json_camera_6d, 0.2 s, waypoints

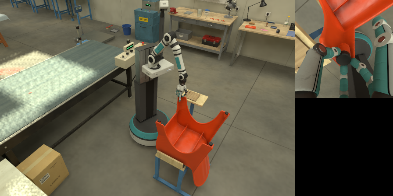R 363 -28 2213, -1 78 62, -85 -33 41, 30, tips 0 -25 147, 89 -29 145, 13 18 147, -13 18 147, -90 -29 145. Base. Camera 1840, 0 -78 -62
{"arm": {"position": [0.363, -0.028, 2.213], "rotation": [-0.524, 0.528, -0.668, -0.852, -0.330, 0.407], "gripper": 0.030, "thumb": [0.000, -0.025, 0.147], "index": [0.089, -0.029, 0.145], "middle": [0.013, 0.018, 0.147], "ring": [-0.013, 0.018, 0.147], "little": [-0.090, -0.029, 0.145]}, "base": [0.000, 0.000, 0.000]}

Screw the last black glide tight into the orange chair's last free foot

{"arm": {"position": [0.364, -0.029, 2.213], "rotation": [-0.319, 0.590, -0.742, -0.948, -0.200, 0.249], "gripper": 0.031, "thumb": [0.000, -0.024, 0.146], "index": [0.089, -0.029, 0.145], "middle": [0.014, 0.018, 0.147], "ring": [-0.012, 0.018, 0.146], "little": [-0.090, -0.029, 0.145]}, "base": [0.000, 0.000, 0.000]}
